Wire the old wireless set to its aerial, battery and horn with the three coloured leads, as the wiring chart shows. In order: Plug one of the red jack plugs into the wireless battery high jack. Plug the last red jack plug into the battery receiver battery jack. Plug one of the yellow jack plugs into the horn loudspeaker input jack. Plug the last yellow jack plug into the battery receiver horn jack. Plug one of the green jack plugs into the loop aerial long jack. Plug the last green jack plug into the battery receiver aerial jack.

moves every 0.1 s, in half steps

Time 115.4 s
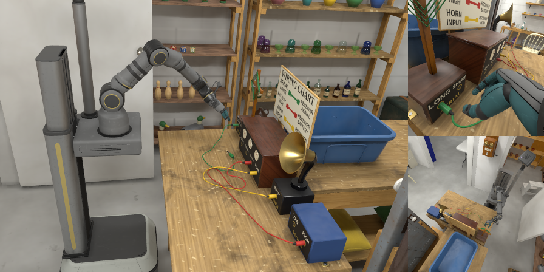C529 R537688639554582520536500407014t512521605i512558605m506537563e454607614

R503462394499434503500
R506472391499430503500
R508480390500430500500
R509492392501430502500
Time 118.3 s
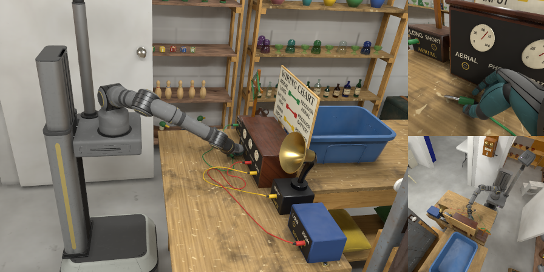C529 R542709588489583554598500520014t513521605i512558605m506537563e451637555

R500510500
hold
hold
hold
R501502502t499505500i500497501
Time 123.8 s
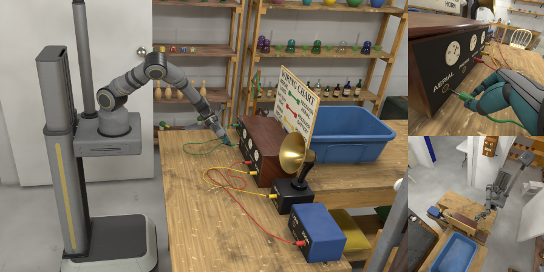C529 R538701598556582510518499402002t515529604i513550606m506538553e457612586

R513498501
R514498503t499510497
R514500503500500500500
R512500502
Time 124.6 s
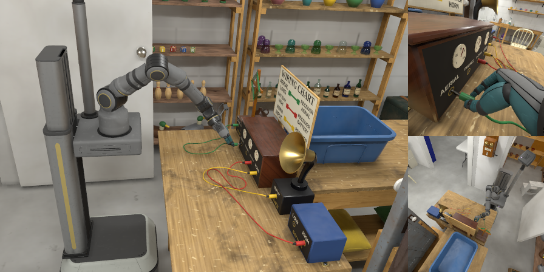C529 R541701599556582511519500402002t515529605i513550606m506538553e458613587

R509502505i502486495e507510497
R512504508t499514496
R514504507t500515495i503485494
R516502508t501518493i504482492
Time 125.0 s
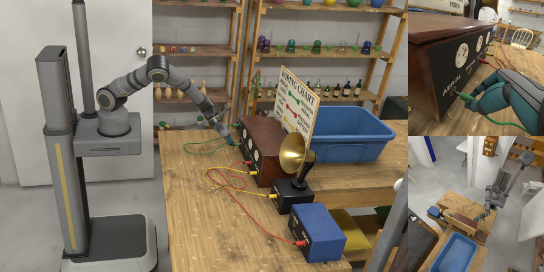C529 R542701599556582510518500402002t513529605i513550606m506538553e459615586

R519502509t502520492i504479491
R520504511t504522491i501476489
R521508513t507524489i497476488
R519512514t507518493i501481491
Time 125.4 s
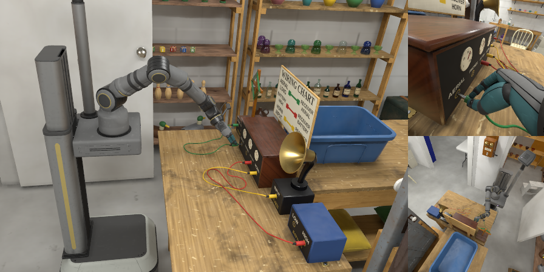C529 R544700600557582510518499402000t512534603i514547605m506538553e460616587

R520516516t502510496i502486494m500500501
R522516517t500504499i501491497m500499503
R523516519t500501500i501494498m500499504
R525518518
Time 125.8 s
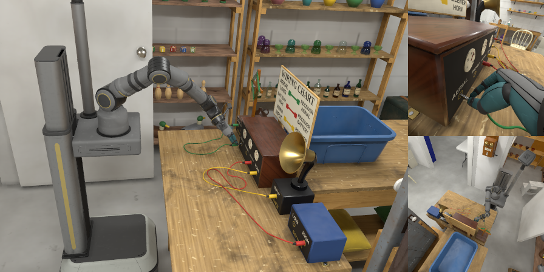C529 R546700601557582509518499402000t512536603i513549605m506537554e461617588

R522518517m500500503
R519518514
R508508510i501491497
R499496498t500502499i501489497
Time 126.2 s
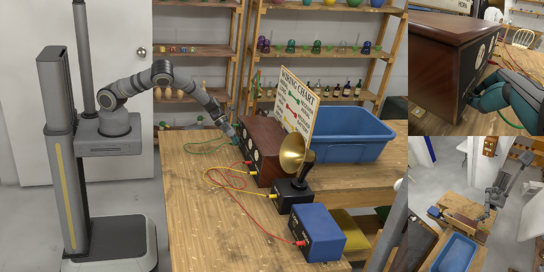C529 R549703602556582510518500402000t513536603i513551606m506537558e463619589

R492492490t500503499i501488497
R490492491t500504498i502488496
Rt500505498i502488496
R495494498t500509497i502487495m500500499
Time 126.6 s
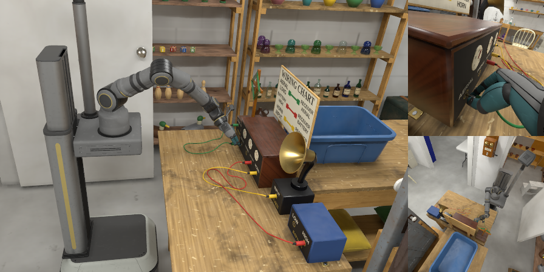C529 R548702601556582511519500402000t514535603i513548605m506537558e462618588

Rt500510496
Rt500511496i502486495
Rt501512495i503485494
Rt500513494i503484493m500500499
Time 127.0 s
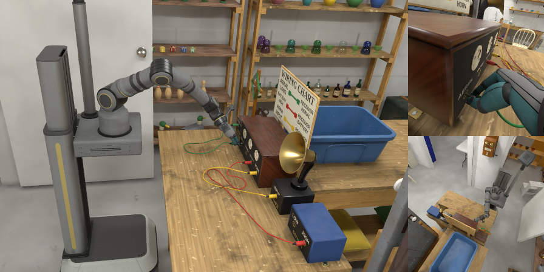C529 R548702601556582511519500402000t514536603i513547606m506537557e462618588

hold
Rt500507497i501491497
Rt500499500i500501500m500500501
Ri500501500
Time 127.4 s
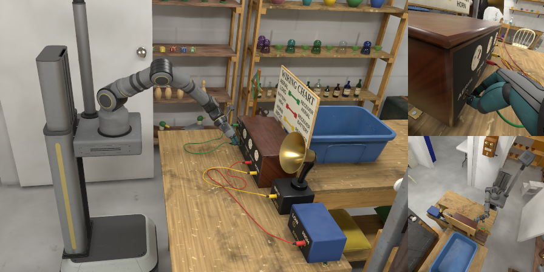C529 R548702601556582511519500402000t514535603i514548606m506537557e462618588

Rt500499500i500501500
Rt500498500i500501500
Rt500498500i500502500
Rt499489500i499508499m500500502
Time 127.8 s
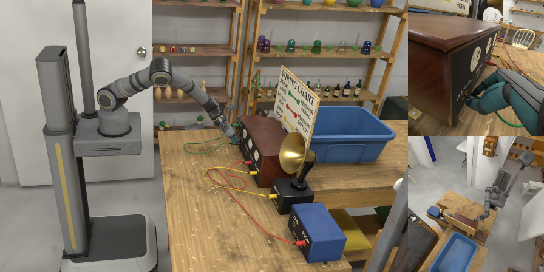C529 R548702601556582511519500402000t514533603i513551606m506537557e462618588

Rt499489501i499509499
Ri499506500
Ri500502500m499500502
hold
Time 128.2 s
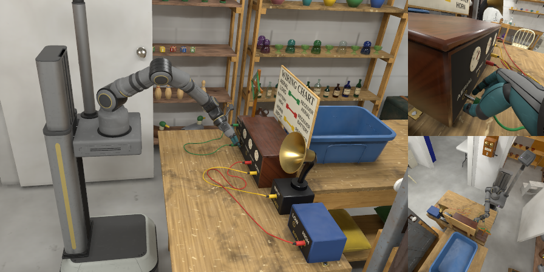C529 R548702601556582511519500402013t513522604i513558605m505537560e462618588

hold
Rm500500502
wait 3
R497500497
R490498496500502500500
R480498493
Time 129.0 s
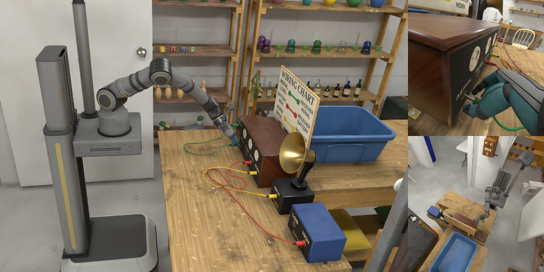C529 R547702601556582510518500402013t513521604i513558605m505537562e462617587

R470498491501504502500
R466498491499504503500
R467498490499504503500
R475500493
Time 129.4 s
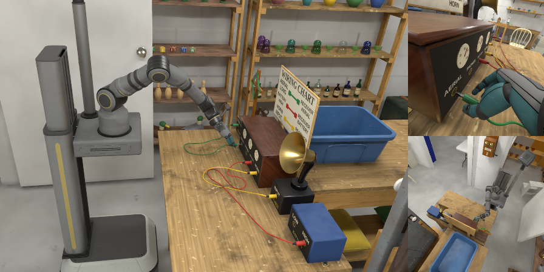C529 R542701599556583509516500401013t513521604i513558605m505537562e459614587

R487500495501502502500
hold
hold
hold
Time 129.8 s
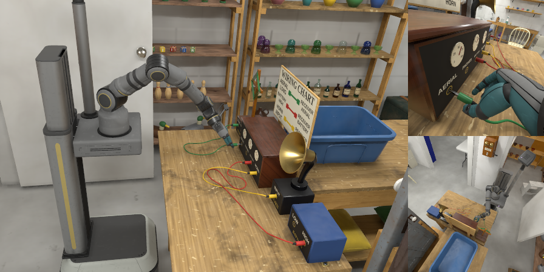C529 R540701599555583509516500401013t513521604i513558605m505537562e459614587

R502502499
R503504501
R504506500
R504506500
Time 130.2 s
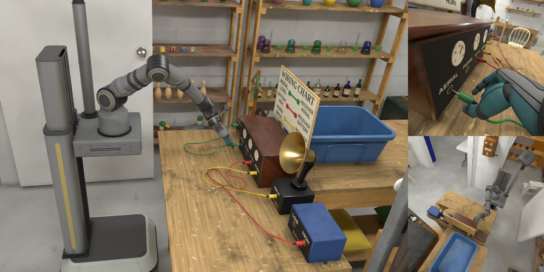C529 R541702599555583509516500401013t513521604i513558605m505537562e459614587

hold
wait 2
Rt500503500i500497500
Rt500505500i500495500
hold
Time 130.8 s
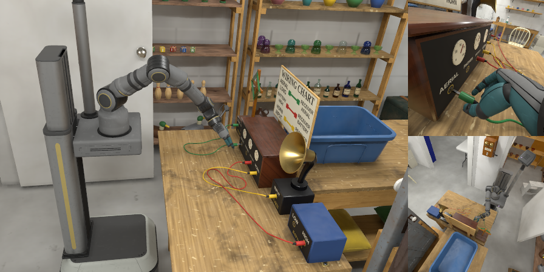C529 R541703599555583509516500401012t513523604i513557605m505537562e460615587

Rt499504500i500495500
Rt499504500i500495500
Rt500504500i501495500
Rt500501500
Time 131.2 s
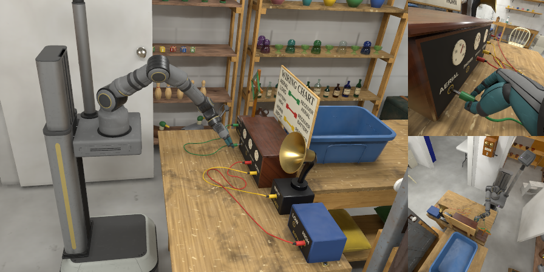C529 R541703599555583509516500401004t512527605i513552606m505537562e460615587

Rt501508497i501492497m500500499
Rt502516494i503484493m500500497
Rt503523491i504479490
Rm500500497
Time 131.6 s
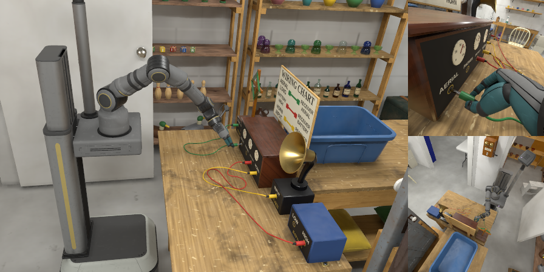C529 R541703599555583509516500401002t513528604i514549605m505537560e460615587

Rt502522491m500500497
hold
Rm500500497
hold
hold
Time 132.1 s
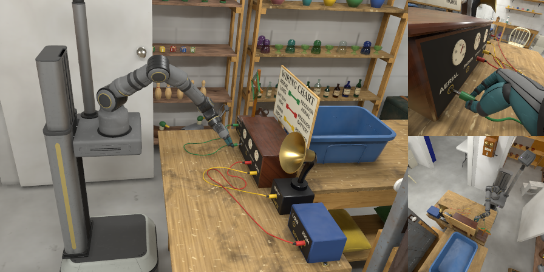C529 R541703599555583509516500401002t512529604i513549605m505537556e460615587

R502494499497500512500m500500498
R503488501496500521500
R508490503496500521500
R511494506501498513500t503521491m500501498
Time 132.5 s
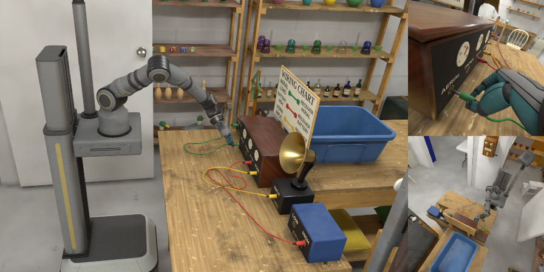C529 R541701599547588507516500401002t512529604i513549605m505537554e460615587

R513500505515498509500
R514500503531500506500
R513500501542500506500e486506452
R514500498548500506500
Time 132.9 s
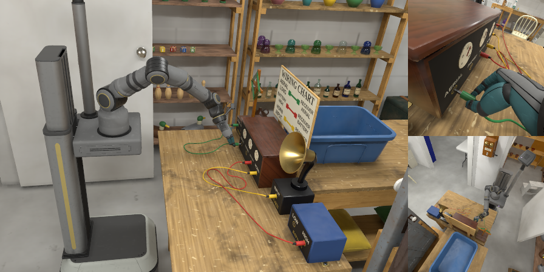C529 R543702600543588522515517403002t512530604i513550605m505538553e459615584

R514500498551500507500
R515498500546498507500
R513498505520498502500
R513498510488498498500
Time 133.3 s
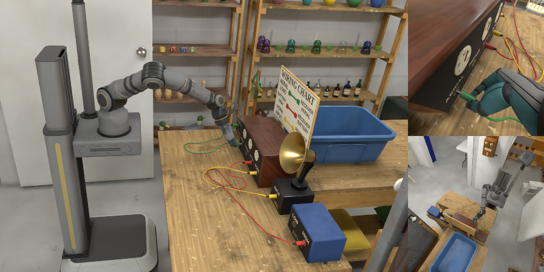C529 R544701600540583539514536408002t512530604i513550605m505538553e457618575

R513500514465498493500
R516500517455500491500
R517500519452500490500
R517502521454498489500
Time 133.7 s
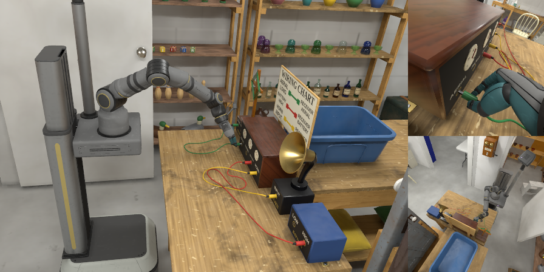C529 R545701600543589517515512402001t510531603i513552605m505538553e460617584

R519502520466498492500t506518492
R523504519
R522502517t508516494i505476490
R521500513
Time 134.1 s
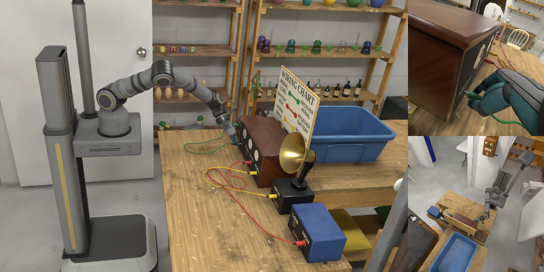C529 R547703602545589507515500401000t511534602i513552606m505538553e464620589

R518496512
R516494508t506512495
R507490501
R500490496
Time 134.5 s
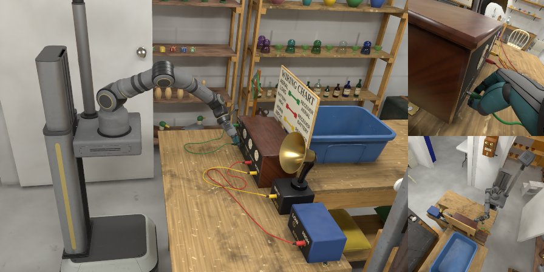C529 R548703601545589507515500401000t512535602i513551605m505538553e464621590

R498490494
Ri505476489
Rt504514494
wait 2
Rt502508497i502489496
